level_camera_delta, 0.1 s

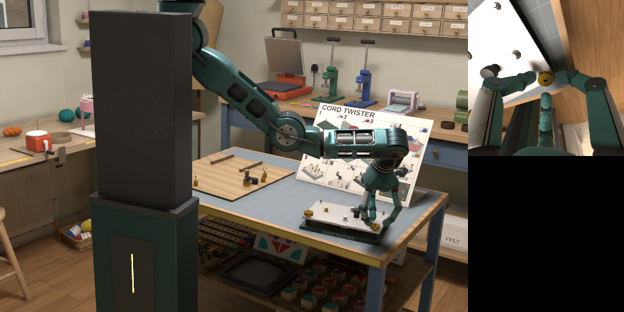R 399 580 1342, 0 100 -1, 6 -1 -100, 35, tips 0 -26 152, 22 13 152, -22 13 152. Base. Camera 651, 1 29 96, 100 -2 0

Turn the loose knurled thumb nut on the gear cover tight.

R500508500501483501499t500499499i500500500m500500500 B500500500
